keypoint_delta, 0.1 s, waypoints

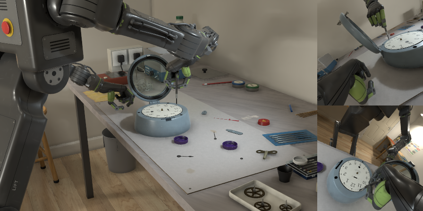R 45 429 1403, -10 100 1, -99 -9 -8, 0, tips 17 35 106, 19 53 108, 7 45 63, -10 43 56, -22 42 51. L -151 529 1493, 36 93 -8, -88 31 -37, 3, tips 17 -34 107, 18 -60 107, 6 -43 74, -10 -40 66, -21 -39 59. Base. Camera 554, -1 33 94, 100 4 0

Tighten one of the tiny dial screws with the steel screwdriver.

R499501500504500500495499500t502512494i503488492r500500500l500500500 L501500499495502500502499503t500500500i500500500m500500500r500500499l500500500 B500500500
